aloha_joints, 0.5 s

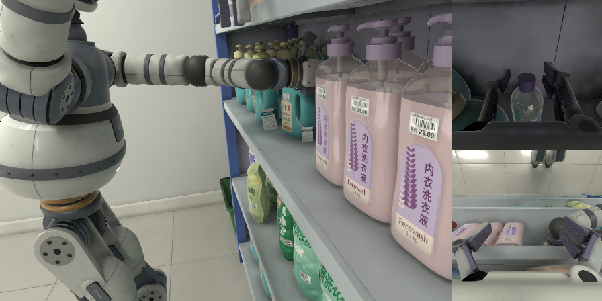R joints 165 29 52 83 -39 -99 40, 359 -190 1129, 0 0 -100, 0 100 0, 120. L joints 94 -6 93 64 -4 72 88, 646 -75 1011, 100 3 -7, 3 -100 0, 62. Torso joints 430. Camera 260 -804 1111, 8 94 -32, 99 -12 -10
[1.636, -0.111, 1.627, 1.112, -0.067, 1.254, 1.538, 0.51, 2.876, 0.511, 0.909, 1.456, -0.677, -1.735, 0.689, 1.00, 0.430]

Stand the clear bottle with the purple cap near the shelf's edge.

[1.637, -0.110, 1.627, 1.111, -0.066, 1.252, 1.538, 0.17, 2.875, 0.510, 0.909, 1.455, -0.677, -1.735, 0.689, 1.00, 0.430]
